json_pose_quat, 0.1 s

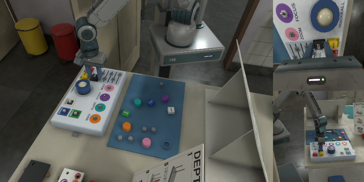R 295 -465 52, 0 0 -100, -39 -92 0, 34. Camera 959 -401 645, -67 12 -73, 17 99 1
{"arm": {"position": [0.295, -0.465, 0.052], "rotation": [0.001, 0.980, -0.201, -0.001], "gripper": 0.034}}

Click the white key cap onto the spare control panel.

{"arm": {"position": [0.297, -0.462, 0.066], "rotation": [0.001, 0.978, -0.207, -0.001]}}
